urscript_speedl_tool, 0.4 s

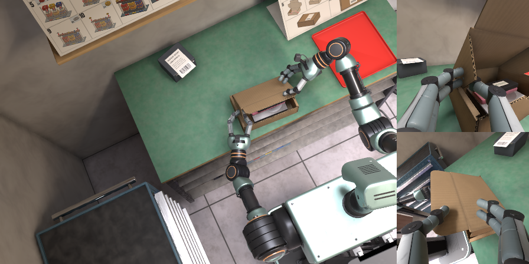R 122 1543 614, -74 60 -30, -7 38 92, 50, tips 0 -34 145, 12 33 146, -12 33 146. L -49 1653 549, 6 -6 100, 100 1 -6, 0, tips 0 9 146, 12 -6 145, -12 -7 146. Base. Camera 2571, -12 95 28, 99 13 0

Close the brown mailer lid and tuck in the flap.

speedl(in_tool([-0.038, -0.005, 0.044, -0.10, -0.36, -0.73]), a=5) # right
rq_move(153) # right
set_thumb([0.000, 0.000, 0.000]) # right
set_index([0.000, 0.000, 0.000]) # right
set_middle([0.000, 0.000, 0.000]) # right
speedl(in_tool([0.001, 0.001, 0.000, 0.00, 0.00, 0.00]), a=5) # left
rq_move(254) # left
set_thumb([0.000, 0.000, 0.000]) # left
set_index([0.000, 0.000, 0.000]) # left
set_middle([0.000, 0.000, 0.000]) # left
set_base([0.000, 0.000, 0.000])
